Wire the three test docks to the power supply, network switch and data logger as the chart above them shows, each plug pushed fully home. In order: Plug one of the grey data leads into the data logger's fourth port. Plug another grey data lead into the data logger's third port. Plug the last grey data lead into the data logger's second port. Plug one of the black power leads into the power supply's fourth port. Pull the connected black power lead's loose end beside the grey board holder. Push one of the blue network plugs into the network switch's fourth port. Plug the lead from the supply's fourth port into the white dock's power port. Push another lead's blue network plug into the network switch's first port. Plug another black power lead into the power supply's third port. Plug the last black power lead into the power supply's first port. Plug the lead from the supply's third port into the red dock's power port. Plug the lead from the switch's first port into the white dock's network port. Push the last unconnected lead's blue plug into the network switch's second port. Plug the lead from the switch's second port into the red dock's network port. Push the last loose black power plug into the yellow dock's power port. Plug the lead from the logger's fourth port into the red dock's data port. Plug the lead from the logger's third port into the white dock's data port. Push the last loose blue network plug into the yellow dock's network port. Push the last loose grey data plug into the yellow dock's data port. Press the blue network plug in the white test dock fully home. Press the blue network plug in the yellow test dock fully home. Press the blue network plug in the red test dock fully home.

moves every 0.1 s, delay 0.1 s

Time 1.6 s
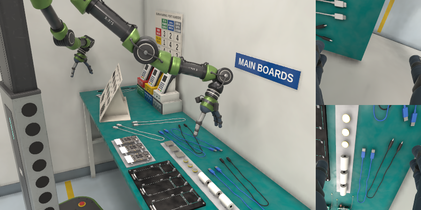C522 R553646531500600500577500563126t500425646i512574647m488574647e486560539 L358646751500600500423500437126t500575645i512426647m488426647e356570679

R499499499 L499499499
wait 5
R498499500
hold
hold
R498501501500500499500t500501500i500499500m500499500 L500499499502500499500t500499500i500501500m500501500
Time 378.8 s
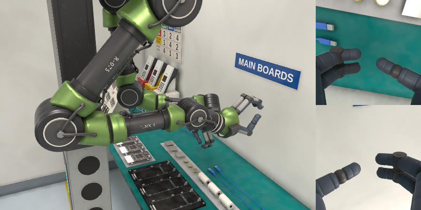C522 R577588449591481536482402493021t500480629i512518631m488519631e443574395 L551673540509599496448508585020t500520630i512482631m488482631e471602522

L515497473491457487500
L516498473491457488500
L516498473491456490500
L516500474491456493500
L516501475492456495500
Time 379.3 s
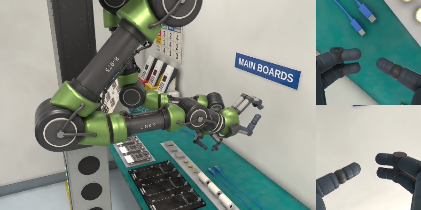C522 R577588449591481536482402493021t500480629i512518631m488519631e443574395 L559672529529596497412528538020t500520630i512482631m488482631e473601522

L515503477493457499500
L513505479494459504500
L511507484496465508500
L507508489497472510500
L504506495499483508500
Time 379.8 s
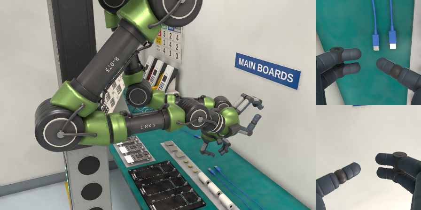C522 R577588448591481536482402493021t500480629i512518631m488519631e443574395 L565674520528596507407529478020t500520630i512482631m488482631e481600521

L501503498
hold
hold
hold
hold
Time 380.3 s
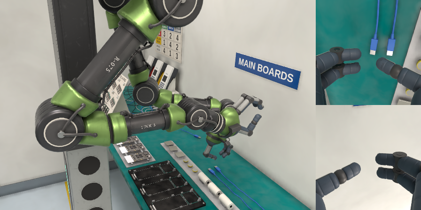C522 R577589449591481536482402493021t500480629i512518631m488519631e443574395 L566675518520597509409522464020t500520630i512482631m488482631e486599521

L502516500495501507500
L503531500491501514500
L504540500491502517500
L503538500494502515500
L501531499498502510500
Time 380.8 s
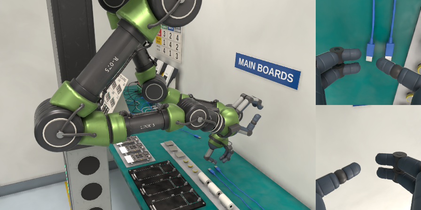C522 R577588448591481536482402493021t500480629i512518631m488519631e443574395 L567682518512599503408512464020t500520630i512482631m488482631e498595522

L498523500
L497513500
hold
L498501500
hold
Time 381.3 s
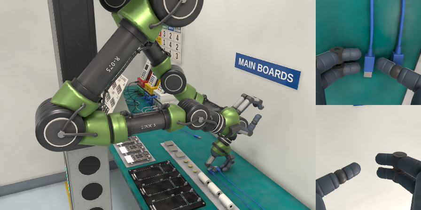C522 R577589448591481536482402493021t500480629i512518631m488519631e443574395 L567693518500600500406500465020t500519629i512482631m488482631e513586523

hold
hold
Lt500496501i500505500m500505500
hold
Lt500496500i500505500m500505500
